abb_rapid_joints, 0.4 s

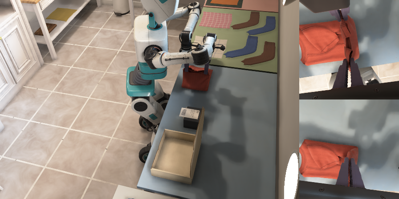R joints 114 30 -111 109 -70 80 90, 396 -122 137, -6 -5 -100, -31 -95 7, 5. L joints 102 1 -91 113 -82 81 -87, 271 -80 137, 2 -8 -100, -32 -95 7, 8. Torso joints 311. Base. Camera 65 -1725 1452, -3 72 -69, 100 -2 -7
T_ROB_R: MoveAbsJ [113.8,30.4,-110.9,108.7,-70.3,80.1,90.2], vmax, fine, tool0;
T_ROB_R: g_MoveTo 5.1;
T_ROB_L: MoveAbsJ [101.7,0.9,-91.1,112.5,-82.4,81.1,-87.0], vmax, fine, tool0;
T_ROB_L: g_MoveTo 8.0;
Set_torso [311.5];
Set_base [0.0,0.0,0.0];

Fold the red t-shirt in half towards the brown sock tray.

T_ROB_R: MoveAbsJ [113.4,28.3,-110.9,107.3,-70.1,80.4,90.7], vmax, fine, tool0;
T_ROB_R: g_MoveTo 2.9;
T_ROB_L: MoveAbsJ [101.2,3.0,-91.1,114.0,-82.8,80.6,-87.6], vmax, fine, tool0;
T_ROB_L: g_MoveTo 8.3;
